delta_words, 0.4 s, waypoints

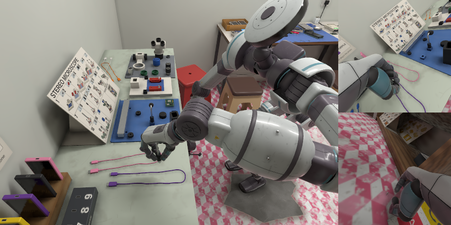R 99 1448 927, -1 100 0, -58 0 -82, 6, tips 24 39 133, 26 77 135, 9 54 93. L -38 566 435, 0 100 0, 94 0 -34, 5, tips 22 -44 152, 33 -69 154, 9 -71 153. Base. Camera 1478, 0 65 76, 100 1 0

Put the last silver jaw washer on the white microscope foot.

R right 22 up 2 near 2 cw 27 close 1t500500500i500499500m500500500 L right 0 close 5t501478492i497513494m499512493 B500500500
